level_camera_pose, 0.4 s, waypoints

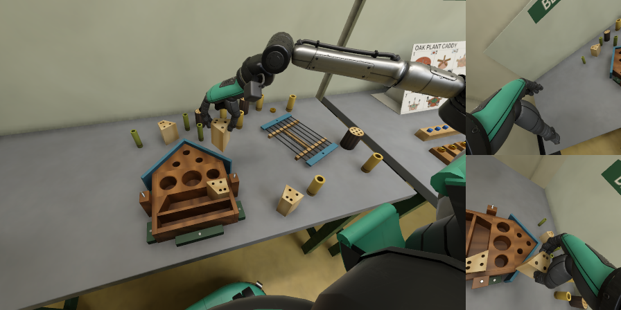R -19 314 393, -1 100 5, -95 -3 30, 39, tips 15 21 124, 24 75 125, 6 75 125, -10 42 56, -22 42 51. L -464 108 90, 0 100 0, 32 0 -95, 96, tips 15 12 123, 21 -106 124, 4 -106 125, -13 -107 122, -28 -104 102. Base. Head -28 43. Camera 504, 3 74 67, 100 -4 0
R495579348499600505405497530039t500500500i500500500m500500500r500500500l500500500 L384527272500600500532500405096t500500500i500500500m500500500r500500500l500500500 B500500500 E500500

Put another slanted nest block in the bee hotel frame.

R483579328498600507432493573025t501516496i499492498m500492498
